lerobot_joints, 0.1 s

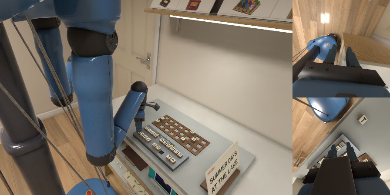R joints -26 -10 123 0 -114 -120, 333 -93 922, 0 -1 -100, 56 83 0, 34. L joints 55 -7 121 0 -113 -145, 249 459 919, 0 0 -100, 100 0 0, 34. Torso joints 752. Base. Camera -104 -613 1502, 59 63 -51, 75 -66 4
{"right_j1.pos": -26.2, "right_j2.pos": -9.7, "right_j3.pos": 123.3, "right_j4.pos": -0.4, "right_j5.pos": -113.7, "right_j6.pos": -119.9, "right_grip.pos": 36, "left_j1.pos": 55.4, "left_j2.pos": -7.4, "left_j3.pos": 120.7, "left_j4.pos": 0.2, "left_j5.pos": -113.4, "left_j6.pos": -145.1, "left_grip.pos": 36, "t1.pos": 751.5, "forward.pos": 0.0, "left.pos": 0.0, "turn_left.pos": 0.0}

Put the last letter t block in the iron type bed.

{"right_j1.pos": -35.9, "right_j2.pos": -5.4, "right_j3.pos": 118.8, "right_j4.pos": 0.1, "right_j5.pos": -113.4, "right_j6.pos": -132.4, "right_grip.pos": 36, "left_j1.pos": 55.5, "left_j2.pos": -7.4, "left_j3.pos": 120.6, "left_j4.pos": 0.3, "left_j5.pos": -113.4, "left_j6.pos": -145.2, "left_grip.pos": 36, "t1.pos": 751.5, "forward.pos": 0.1, "left.pos": 0.0, "turn_left.pos": 0.0}
